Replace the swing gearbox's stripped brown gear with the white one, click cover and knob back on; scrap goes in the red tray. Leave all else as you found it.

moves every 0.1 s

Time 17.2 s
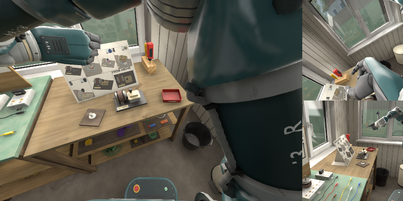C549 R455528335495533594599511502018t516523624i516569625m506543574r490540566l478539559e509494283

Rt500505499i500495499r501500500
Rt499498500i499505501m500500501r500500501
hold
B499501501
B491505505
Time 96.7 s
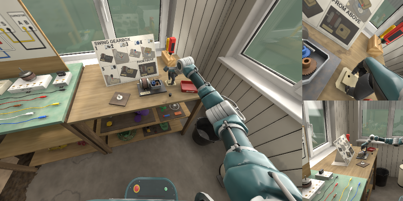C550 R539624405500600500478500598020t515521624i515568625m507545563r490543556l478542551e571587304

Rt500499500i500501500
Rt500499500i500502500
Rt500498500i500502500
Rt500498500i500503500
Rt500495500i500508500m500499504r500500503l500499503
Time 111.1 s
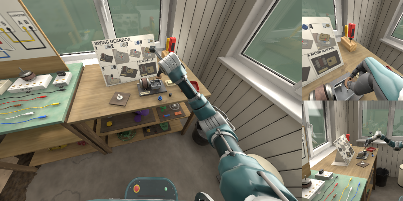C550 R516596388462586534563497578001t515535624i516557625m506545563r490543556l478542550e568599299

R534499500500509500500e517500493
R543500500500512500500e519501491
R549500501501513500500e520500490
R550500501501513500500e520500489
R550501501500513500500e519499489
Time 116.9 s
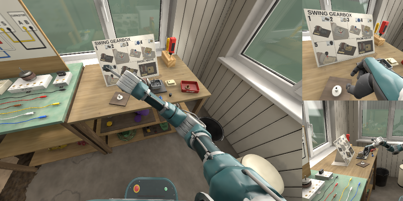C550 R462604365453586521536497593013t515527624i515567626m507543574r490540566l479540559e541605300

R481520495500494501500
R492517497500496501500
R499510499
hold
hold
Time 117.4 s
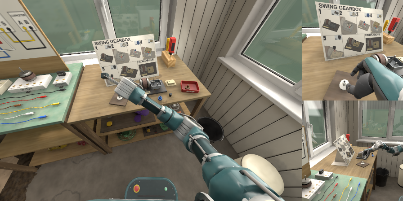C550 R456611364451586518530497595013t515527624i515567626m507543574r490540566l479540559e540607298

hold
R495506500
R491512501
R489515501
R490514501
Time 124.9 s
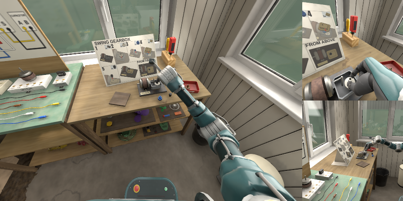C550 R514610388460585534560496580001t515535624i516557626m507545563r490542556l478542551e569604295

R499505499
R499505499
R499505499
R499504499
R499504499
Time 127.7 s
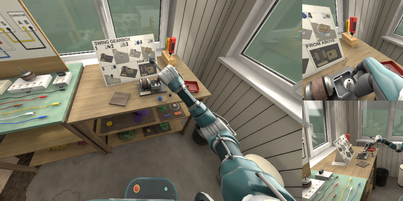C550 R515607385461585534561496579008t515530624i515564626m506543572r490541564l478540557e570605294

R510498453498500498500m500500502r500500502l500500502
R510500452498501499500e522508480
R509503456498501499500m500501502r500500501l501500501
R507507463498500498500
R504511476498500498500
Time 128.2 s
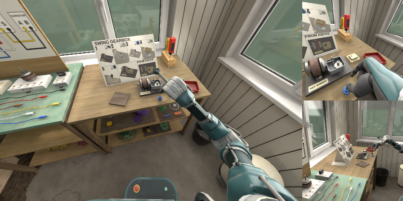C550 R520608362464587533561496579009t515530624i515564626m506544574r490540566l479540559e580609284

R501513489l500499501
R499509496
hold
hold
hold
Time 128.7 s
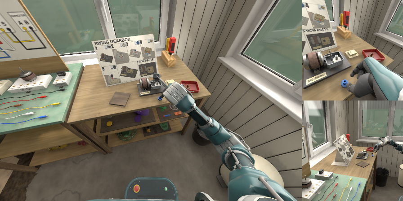C550 R520612359464588532561497579009t515530624i515564626m506544574r490540566l478539560e581611281

R497507502t500495500i499504500
R494514505
R493516505t500496500i500504500
R493514504500500500500
R494512503
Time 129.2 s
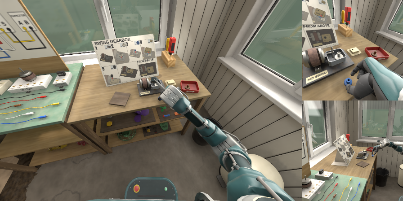C550 R518619362464588531561497579015t515525624i515568626m506544575r490540566l478539560e579613280

R495509502
hold
hold
hold
Rt500505500i500494500
R499500500
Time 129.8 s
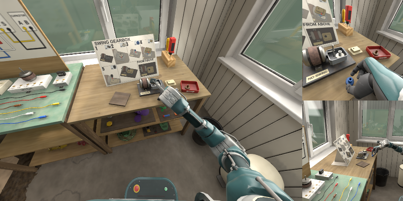C550 R517620362464588531561497579012t515528624i515565626m506544575r490540566l478539560e578614280

Ri500494500
Rt500504500i500494500
Ri500494500
Rt500503501i501494500
Rt500504500i501493499
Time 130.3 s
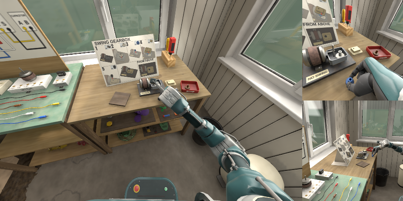C550 R517621363464588531561497579004t515532625i516558626m506544575r490540566l478539560e578614280

Rt501502499i501496498
Rt501507497i501493497m500500498r500500498l500501498
Rt501512496i501489496m500500497r500500497l501500497
R499494499i502490496m500500497l501501497e502496503
R499485499m500500497r500500497l501501497e501493507
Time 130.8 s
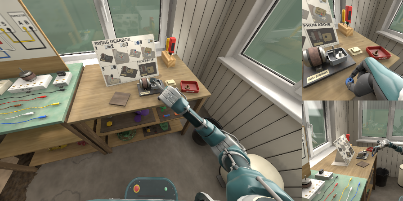C550 R517619363464588531561497579002t514532624i516556625m506544572r490540563l479539557e578614280

R500472499m500500497r500500497e499490513
R499459500t502511497i501490497m500500497l500500498e496486519
R497452505m500500497r500500497l500500498e491481525
R494452514e486477530
R489462527t503511497m500500497r500501497l500501498e482476530
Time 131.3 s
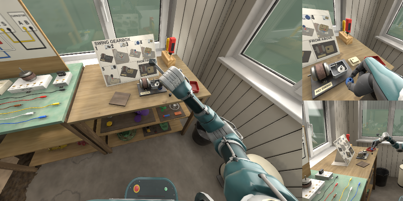C550 R516597367464588531562497579002t514533624i516556625m506544567r490540559l479540553e574605291

R484478540500499500500
R483491546
R484497544m500500497r500501498l500501498
R487501535
R491506522501499500500
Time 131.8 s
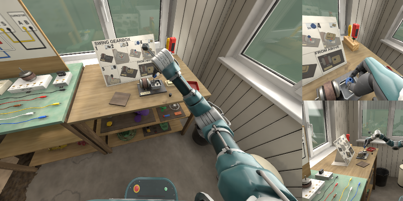C550 R508594388464588530560498580002t515533624i516556625m507544563r490542556l478542551e562596303

R495508511m500501499r499502499
hold
hold
hold
hold
R499500500500500499500
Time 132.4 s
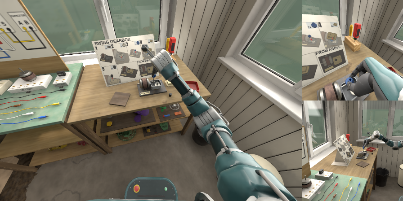C550 R508596390464588530560497580003t515533624i516556625m507545563r490543556l478542551e561596303

R499500500499500497500
R499499500498500497500
R499499499498500497500
R499501499
R499502499499500499500
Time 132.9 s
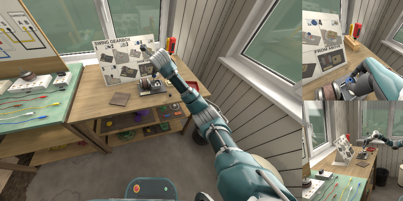C550 R508596390467590528560497580003t515533624i516556625m507545563r490543556l478542551e560594304

R499503499
R499503499
R499503499
R499503499
R499504499
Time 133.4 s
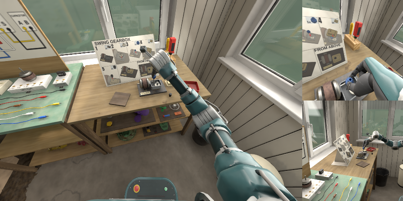C550 R508598390468591527560497580003t515533624i516556625m507545563r490543556l478542551e560595304

R499504499
R500503499
hold
R499499499
hold
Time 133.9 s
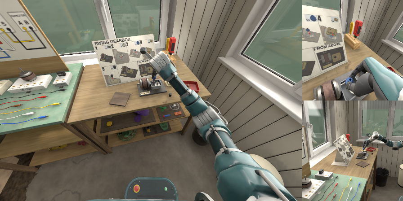C550 R508599390468591527560497580003t515533624i516556625m507545563r490543556l478542551e560596303

hold
R499507499
R499516499e503505497
R499521499
R499520499
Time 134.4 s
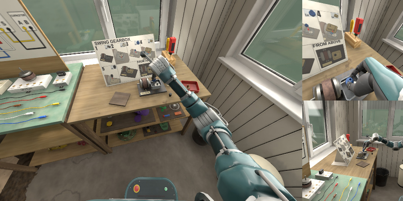C550 R508605391468591527560497580003t515533624i516556625m507545563r490543556l478542551e561598302

R499517499
R499513499
R499510499
R499507499
R499503499
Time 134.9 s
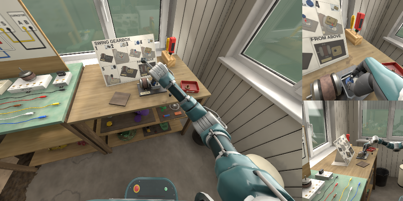C550 R508612391468591527560497580003t515533624i516556626m507545563r490543556l478542551e561601300

R500501499
hold
R499500499
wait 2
Rt501506498i501495498
Rt500499500i500499500
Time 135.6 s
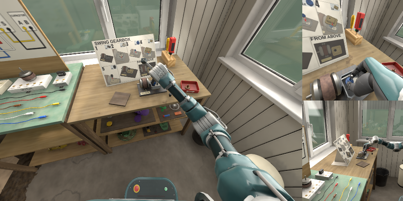C550 R508612391468591527560497580003t516533624i516556626m507545563r490543556l478542551e561601300

Ri500501500
Rt500498500i500502500
Rt500498500i499502500
Rt500497500i499503500
Rt500497500i499504500
Rt500499500i499505500m500498503r500498504l500499503
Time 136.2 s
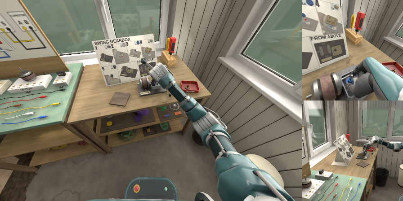C550 R508612390468591527560497580009t515528624i515560626m507545563r490543556l478542551e561601300

Rt500501500m500499504
Rm500499507r500498507l501498506
R500493499m500500504r500500504l501499503
R500483499500499499500r500500504
R505481502500496497500m500500502l500500502
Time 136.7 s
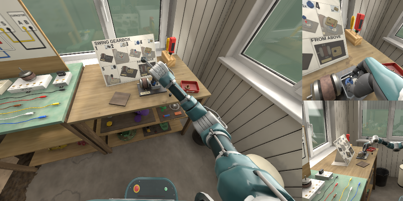C550 R508609390468591527559497580009t515529624i515564626m507544569r490541563l478540556e561600301

R513488507499490495500r500500502
R521496511498486493500m500500502r500500502
R524498512498484492500m499500502l500500502
R524499511498484492500m499500502r500499501
R523498511498484492500m500500502l501500501e517484502
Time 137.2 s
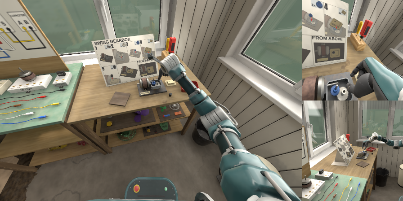C550 R519606395475595517537494593009t515529624i515564626m506543572r490541565l478540559e568594302

R523498512498484492500m500500502
R524498512498484492500
R524499511498485492500
R523500511499485492500
R521502510498484492500
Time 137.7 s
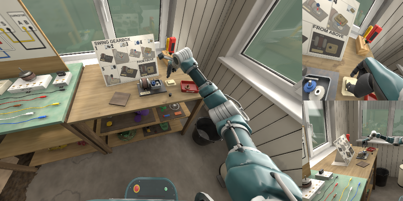C550 R532606402486599507508494600009t515529624i515564626m506543574r490540566l479540559e574586303

R517506508498484492500
R512509506499485493500
R507513503499487493500
R503512501499490494500
R500510500499493496500
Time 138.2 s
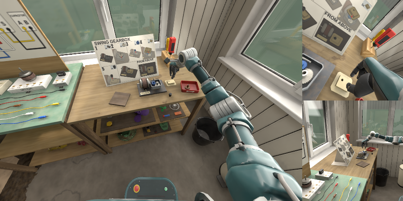C550 R539612405498600501482499598009t515529624i515564626m506543574r490540566l479540559e574582305

R499506499499496498500
R499502499500498499500
hold
hold
R499508498500501500500t500498500i500502499
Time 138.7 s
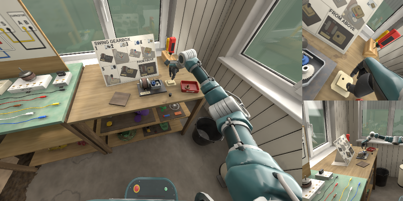C550 R539614405500600500477500597009t515529624i515564626m506543574r490540566l479540559e573583305

R499516497t500492500i500508499
R499518497t500487500i500513500
R499516498i500512500
R499513498t500493500
R499509499
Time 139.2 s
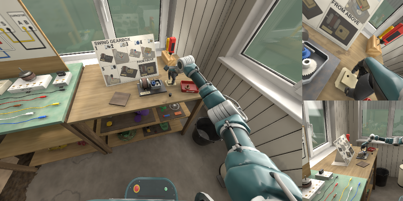C550 R539622404500600500478500598028t515517624i515577625m506544574r490540566l479540559e573587304

R499505499
hold
hold
hold
Rt500505500i500496500
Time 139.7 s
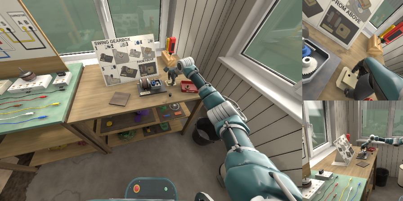C550 R539624404500600500478500598030t515516624i515578625m506544574r490540566l479540559e573587303

Rt500506500i500495500
hold
Rt500499500i500496500
Rt501507499i501494499
Rt501517496i501485497m500500497r500500497l500500498
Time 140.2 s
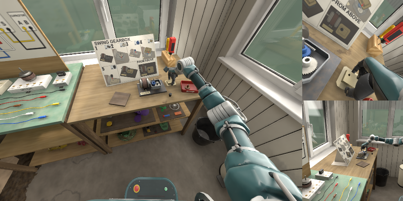C550 R539624404500600500478500598025t515518625i515574625m506543574r490540566l479540559e573587303

Rt502527493i503477494
Ri503476494m500500497r500500497l501500497
R500496499t503527493i503475493m500500497r500500497
R500489499m500500497l501501498
R499478500t505529492m500500497r500500497l500500498
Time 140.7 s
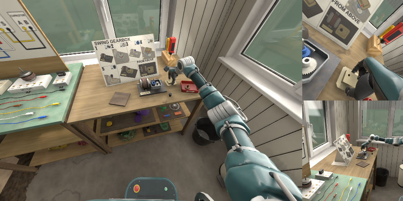C550 R540622404500600500478500598024t513519625i516572625m506544569r490540561l479540556e573587303

R499466499m500500497l500500498
R498458498i503477494m500500497r500501497l500500498
R496454497e501477508
R488456494m500500497r500501498l500501498
R476465488
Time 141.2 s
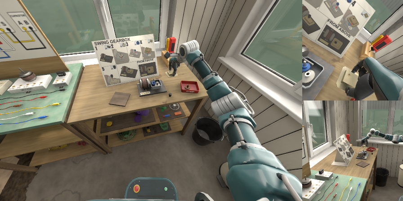C550 R537601403500600500478500598024t513519624i516572625m506544565r490541558l478540553e574577307

R464477482t506528492m500501498r500501498l500501498
R458489478
R457497478
R459500479r499502499
R465503482
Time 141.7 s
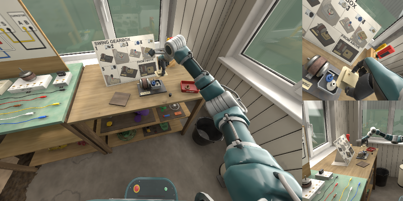C550 R516595393500600500478500598024t515519625i516572625m506545563r490542556l478541551e569579308

R476510487
R487516493
R495516497
R499513499
hold
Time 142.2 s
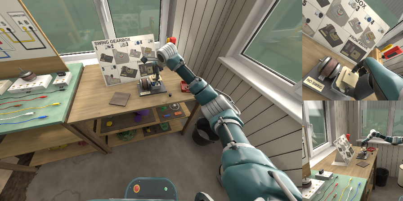C550 R510602390500600500478500598024t515519625i516572625m506545563r489543556l478541551e567583307

hold
R499499499
hold
R499500498
R500500497502503500500
R501501496502504500500
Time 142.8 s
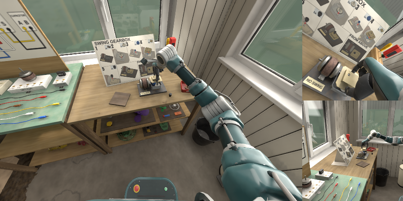C550 R510603389500600502481498598024t515519625i516572625m506545563r489543556l478541551e567584307

R500502497
R499503499
R499503499
R499503499
R499503499t506528492
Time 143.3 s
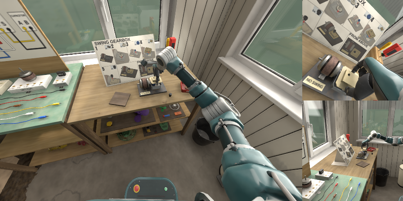C550 R510605389500600502482498598024t515519625i516572625m506545563r489543556l478541551e567585306

R499503499
R499503499
R499503499e502499500
R499504499
R499504499
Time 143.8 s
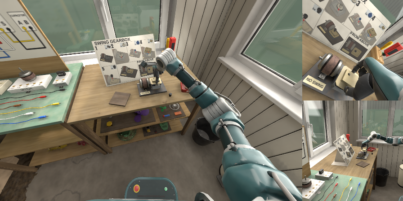C550 R510606389500600502482498598025t517519625i516572625m506545563r489543556l478541551e568585306

R499505499t502529492
R499505499
R499505499
R499504499
R499504499
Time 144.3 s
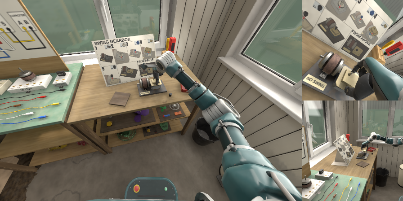C550 R510609389500600502482498598024t516519625i516572625m506545563r489543556l478541551e568587305

R499505499
R499505499
R499505498t501524493i503474492
R499507498
R499510498500500500500
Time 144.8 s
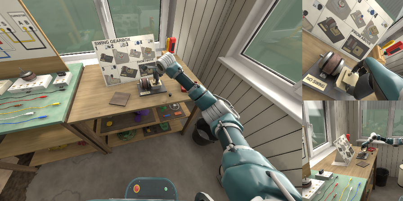C549 R510610390500600503482497598018t516525624i517572625m506545563r489543556l478541551e568588306

R499512498i502474492
R499514498
R500516499
R500518499
R499500500500500500500
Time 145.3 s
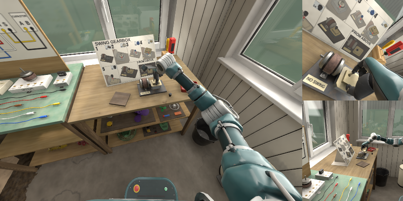C549 R510611391499600503482497598018t515525624i515572625m506545563r489543556l478541551e568588306

R500500499
hold
hold
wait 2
R500499498500500499500
R500497498
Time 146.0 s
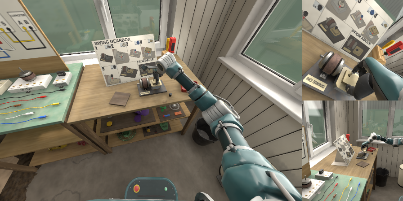C550 R510610389499600502482497598018t515525624i515572625m506545563r489543556l478541551e568588305

hold
R500497498
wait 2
Rt501513497i501487497
R499498498t500499500i500499500
Ri500501500
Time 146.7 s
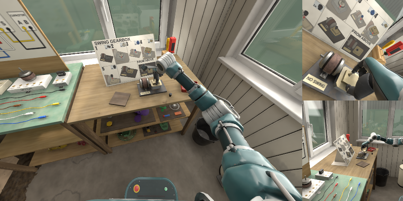C550 R510610389500600502482498598020t515524624i515574626m506545563r489543556l478541551e568588305

Rt500498500i500501500
R500499499t500498500i500501500
Rt500497500i500501500
Rt500496500i500503500
R499498499
R499488499500501500500t500497500i500501500m500500502r500499501l500499501
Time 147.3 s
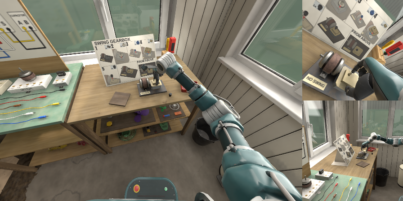C550 R510610389500600503482497598026t515520624i515578626m506545563r489543556l478541551e568588305

R501479498500503501500i500499499m500499506
R510483492501507505500t500498500m500500506r500498506l501498505
R519492485502512508500i500499500m500500506r500499504l501499504
R525498481502515509500m500500506r500499507
R525499481502515509500l500500502
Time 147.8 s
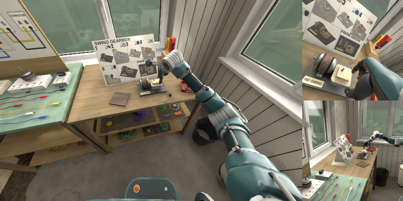C550 R517604384490599506498494600028t515518624i515577625m506544571r490541561l478540555e575590301

R525500481502515509500r500499505
R525500481502515509500m500500501r500500502l500500502
R525501481502515509500
R524501481502515509500r500500501l501500502e521509478
R522503482502515509500e519508478
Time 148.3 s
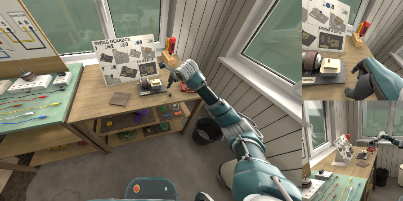C550 R530604374476596516528492596027t515518624i515577626m506544574r490541566l478539558e587597289

R520506484502515509500
R516511487502515509500l500500501
R512515490502515509500
R507517493502513508500
R504517495501511506500
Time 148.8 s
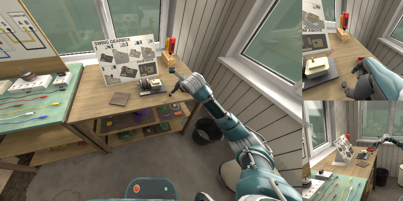C550 R538610369466590528554495584027t515518624i515577626m506544574r490540567l478539559e592604278

R502514497501508505500
R500510498501506503500
hold
hold
R499500499500500500500
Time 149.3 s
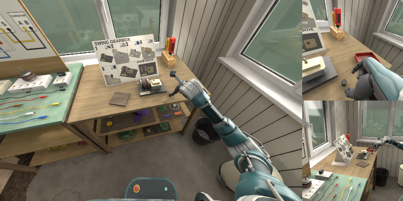C550 R539615368464588532562496579027t515518624i515577626m506544574r490540567l478539559e591607275

hold
R498501499
R495506501
R492512503
R491515505
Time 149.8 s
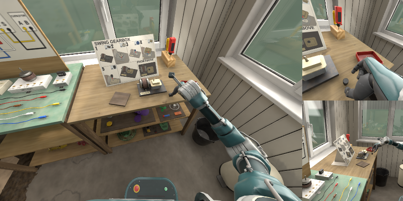C550 R537618369464588532562497579027t515518624i515577626m506544574r490540567l478539559e590609275

R493514505
R494512503
R495508501
R497504500
R499501500
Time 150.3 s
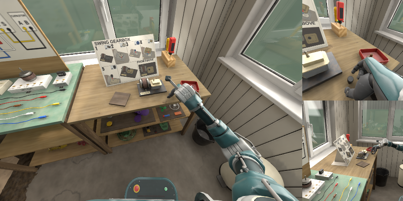C550 R535623371464588532562497579027t515518624i515577626m506544574r490540567l478539559e587611275

hold
hold
Rt500502501i500497500
Rt500504501i500494500
Rt500505500
Rt500505500i500494500
